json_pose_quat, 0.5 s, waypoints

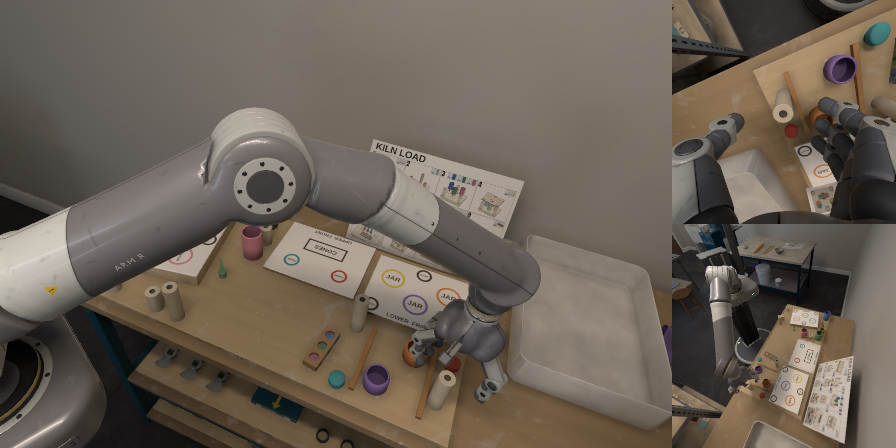R 664 -339 982, 0 0 -100, 0 100 0, 97, tips 0 -67 176, 30 53 178, 0 53 178, -30 53 178. Base. Camera 174 -448 1711, 54 50 -67, 73 -68 8
{"arm": {"position": [0.664, -0.339, 0.982], "rotation": [0.002, 0.000, -1.000, -0.001], "gripper": 0.097, "thumb": [0.000, -0.067, 0.176], "index": [0.030, 0.053, 0.178], "middle": [0.000, 0.053, 0.178], "ring": [-0.030, 0.053, 0.178]}, "base": [0.000, 0.000, 0.000]}

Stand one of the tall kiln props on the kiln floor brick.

{"arm": {"rotation": [0.000, 0.000, -1.000, 0.000], "gripper": 0.068, "thumb": [0.000, -0.047, 0.176], "index": [0.030, 0.043, 0.178], "middle": [0.000, 0.043, 0.178], "ring": [-0.030, 0.043, 0.178]}}
